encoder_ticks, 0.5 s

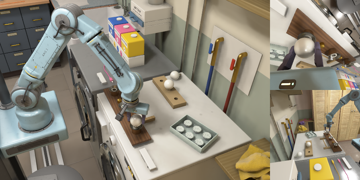R joints 19 30 -20 112 2 48 -112, 443 -261 103, -1 1 -100, -78 63 1, 52. Torso joints 523. Base. Camera 134 -1005 883, 32 72 -61, 91 -41 0
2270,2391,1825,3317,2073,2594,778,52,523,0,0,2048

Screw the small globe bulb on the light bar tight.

2198,2413,1745,3312,2133,2605,954,47,522,0,0,2048
